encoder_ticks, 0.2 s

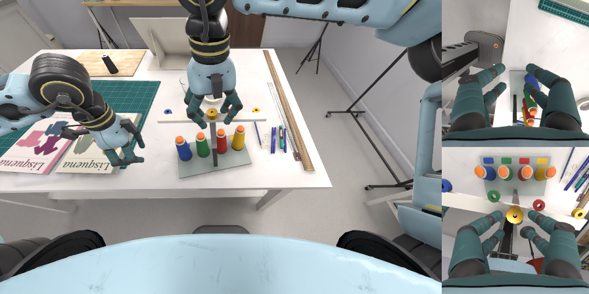R joints 122 15 -92 98 -59 92 -21, 369 18 308, 0 0 -100, 24 -97 0, 39, tips 19 -28 131, 19 28 131, -19 27 131, -19 -27 131. L joints 102 77 -90 137 -80 96 73, 334 249 195, 1 -1 -100, 97 22 0, 32, tips 19 24 131, 19 -24 131, -19 -24 131, -19 24 131. Torso joints 722. Base. Head 0 57. Camera 123 2 558, 54 0 -84, 0 -100 0
3431,2221,1004,3159,1374,3099,1807,39,19,-28,131,19,28,131,-19,27,131,-19,-27,131,3211,2926,1025,3607,1142,3137,2882,32,19,24,131,19,-24,131,-19,-24,131,-19,24,131,722,0,0,2048,2049,2700

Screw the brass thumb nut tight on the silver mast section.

3379,2240,1052,3164,1331,3140,1414,39,18,-28,131,19,27,131,-19,27,131,-19,-27,131,3211,2926,1025,3607,1142,3138,2882,32,19,24,131,19,-24,131,-19,-23,131,-19,24,131,722,0,0,2048,2049,2700
